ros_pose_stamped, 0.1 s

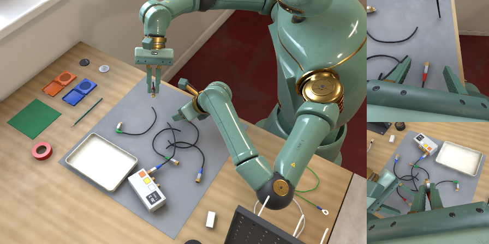R 651 158 165, 8 64 -76, 100 0 10, 12. L 556 149 43, 39 -44 -81, -75 -66 0, 73. Camera 594 825 885, -3 -60 -80, -100 5 0
right_pose: {position: {x: 0.6512, y: 0.1576, z: 0.1646}, orientation: {x: -0.653, y: -0.674, z: -0.275, w: 0.208}}
right_gripper: {position: 0.0118}
left_pose: {position: {x: 0.5560, y: 0.1495, z: 0.0430}, orientation: {x: 0.866, y: -0.391, z: 0.284, w: 0.127}}
left_gripper: {position: 0.0726}

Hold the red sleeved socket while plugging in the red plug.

right_pose: {position: {x: 0.6511, y: 0.1576, z: 0.1646}, orientation: {x: -0.653, y: -0.674, z: -0.275, w: 0.208}}
right_gripper: {position: 0.0003}
left_pose: {position: {x: 0.5557, y: 0.1506, z: 0.0403}, orientation: {x: 0.866, y: -0.391, z: 0.284, w: 0.127}}
left_gripper: {position: 0.0326}
